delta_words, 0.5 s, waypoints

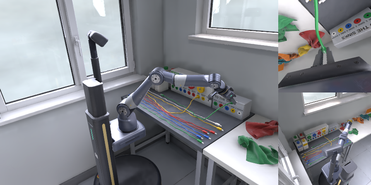R 550 608 1095, 65 73 19, -27 0 96, 14. Base. Camera 812, -3 42 91, 100 6 0

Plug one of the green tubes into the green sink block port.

R left 37 down 20 away 141 ccw 16 close 14 B500500500
